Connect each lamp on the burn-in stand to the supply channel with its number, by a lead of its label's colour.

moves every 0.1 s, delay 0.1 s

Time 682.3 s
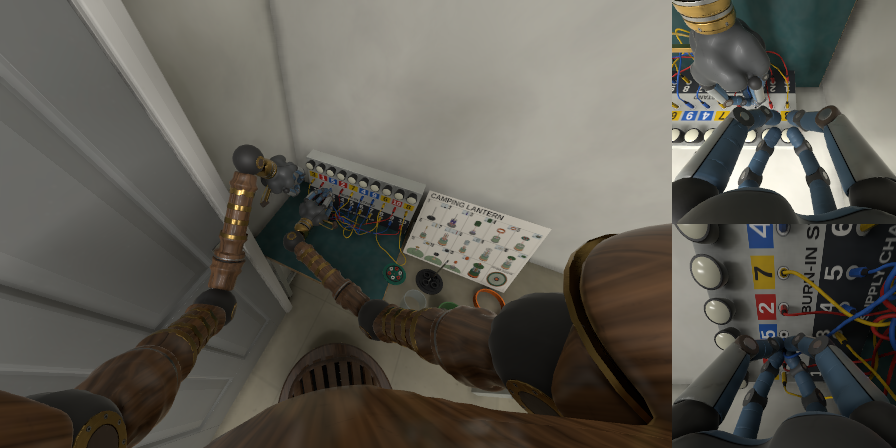C554 R492685426543500590436570531004t500487679i514500679m500511679r490501679e531667287 L460655412526581553412542480019t500519679i519500679m500481679r481501679e420656291 E490554

R505499508
R506499507
R507499508t500527481i461500470m500462471r537498470
R509499509t500530478i457499465m500459466r541498465
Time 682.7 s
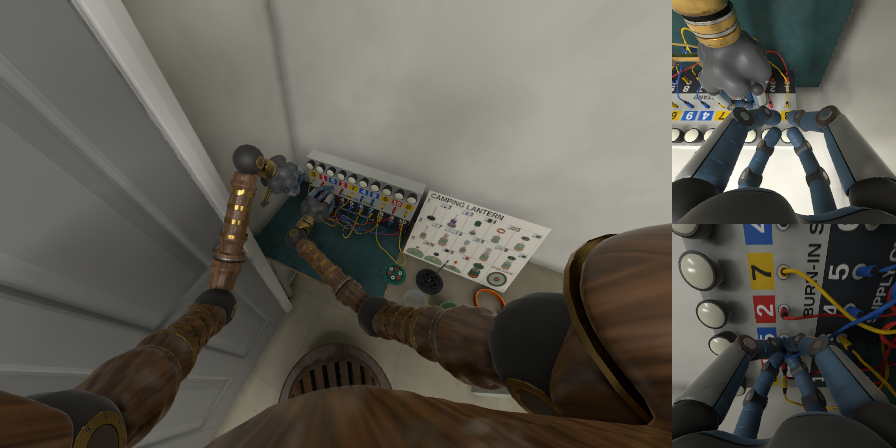C554 R493685430543500590436570531004t500487679i514501679m500511679r490502679e531666289 L460655412526581553412542480019t500519679i519500679m500481679r481501679e420656291 E490554

R510498510t500533475i454499460m500455460r545498460
R511498512t500534474i452499458m500454458r546498458
Ri452499457
Ri452499458
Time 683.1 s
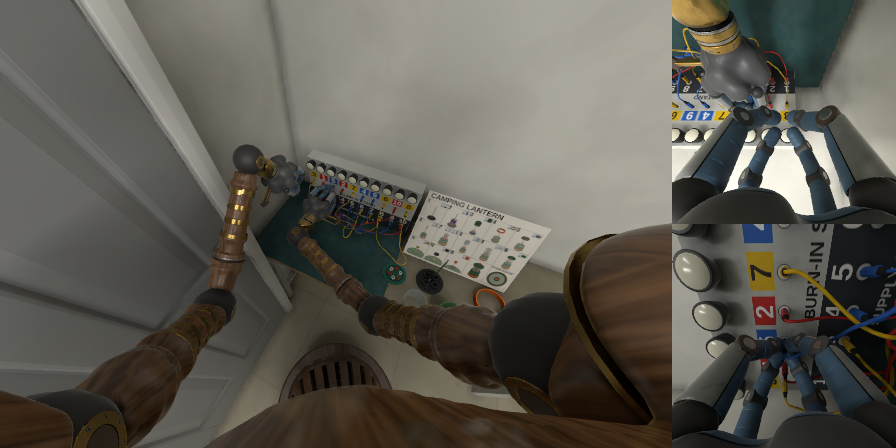C554 R495685432543500590436570530003t500488679i513501679m500511678r490502678e532666290 L460655413526581553412542480019t500519679i519500679m500481679r481501679e420656292 E490554

hold
hold
R505498504 L502498498501500500500t500502500i503500500m500497500r497499500
R501498500 L501496495t500503500
R500498499 L500493490503500499500t500504500i505500500m500495500r495500500
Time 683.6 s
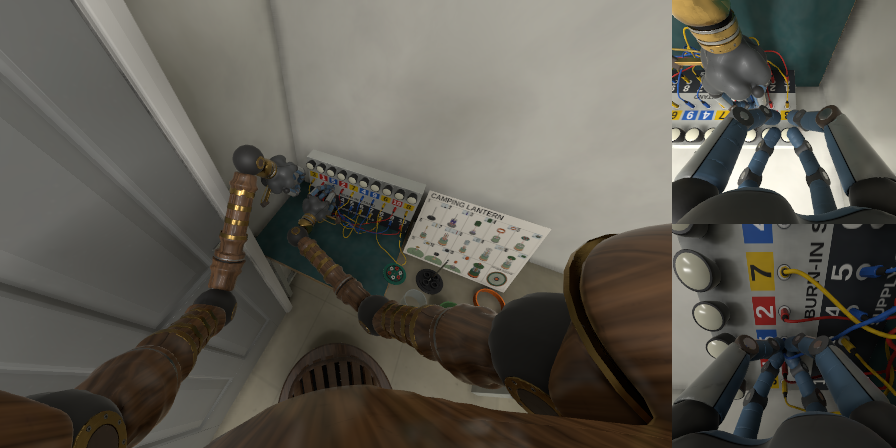C554 R494685431543500590436570530004t500488679i513501679m500511678r490502678e532666290 L460655412526580554412542480021t500521679i520500679m500480679r480500679e420656291 E490554

R501498498i453499458m500454459 L500490485505500498500i503500500m500497500r497500500
Rt500524482i464499471m500465472r534498472 L499488482506500497500t500505500i505500500m500495500r495500500
Rt500505494i488499490m500490491r509498491 L499486480506500497500t500503500i503500500m500497500r497500500
Rt500491500i507499499m500509500r490498500 L499485480506500497500t500505500i505500500m500495500r495500500
